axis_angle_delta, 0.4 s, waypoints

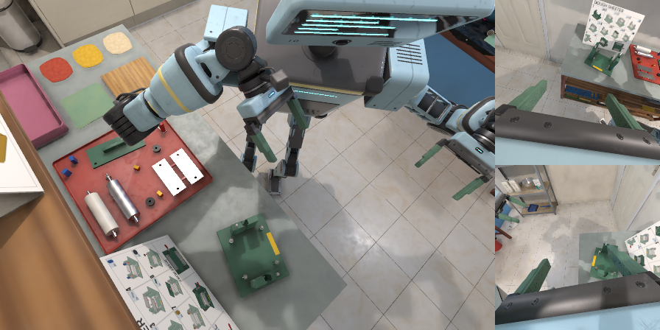R 379 -70 471, 48 61 -63, 82 -57 6, 108. L 367 368 351, 58 -53 -62, -67 -75 1, 110. Base. Camera 664 -169 947, -41 4 -91, -10 99 9

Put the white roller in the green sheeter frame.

right position: 2.4 -12.2 -8.4; rotation: -0.87 0.30 -0.40 8.9; gripper: 5.8
left position: 0.0 0.0 0.0
base: 0.0 0.0 0.0
